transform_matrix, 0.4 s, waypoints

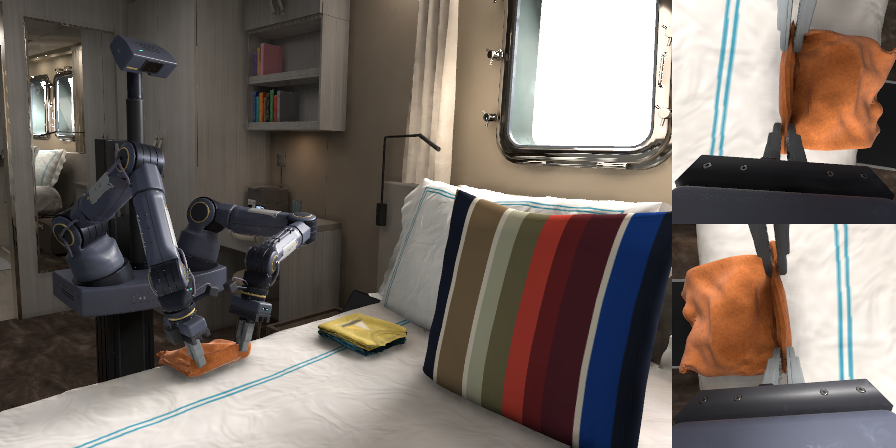R 535 -98 38, 2 31 -95, 100 6 4, 7. L 527 28 38, 6 -31 -95, -100 -6 -4, 7. Base. Camera 1556 -658 548, -71 69 -15, 70 72 3
right matrix: -0.065 0.998 0.017 0.535 0.948 0.056 0.314 -0.098 0.312 0.037 -0.949 0.038; gripper: 0.007
left matrix: 0.046 -0.997 0.057 0.527 -0.950 -0.061 -0.307 0.028 0.310 -0.040 -0.950 0.038; gripper: 0.007
base: 0.000 0.000 0.000

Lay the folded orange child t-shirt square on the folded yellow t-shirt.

right matrix: -0.128 0.971 0.202 0.488 0.946 0.058 0.320 -0.099 0.299 0.232 -0.926 0.189; gripper: 0.000
left matrix: -0.017 -0.972 0.234 0.480 -0.954 -0.054 -0.295 0.027 0.300 -0.228 -0.926 0.189; gripper: 0.005
